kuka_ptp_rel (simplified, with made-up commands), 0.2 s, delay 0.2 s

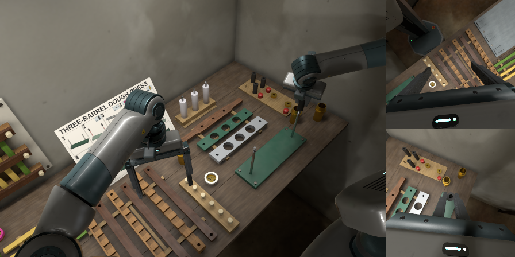R joints 135 51 -121 122 -86 99 128, 525 -384 230, 19 -44 -88, -92 -40 0, 23. L joints 128 43 -99 107 -51 107 -133, 465 242 311, -19 7 -98, 32 95 0, 128. Torso joints 583. Base. Camera 63 366 997, 58 -33 -75, -55 -83 -6

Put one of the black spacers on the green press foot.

R: PTP_REL {A1 -0.48, A2 0.10, A3 -0.14, A4 0.25, A5 -0.49, A6 -0.28, A7 0.32}
R: GRIP(0.0)
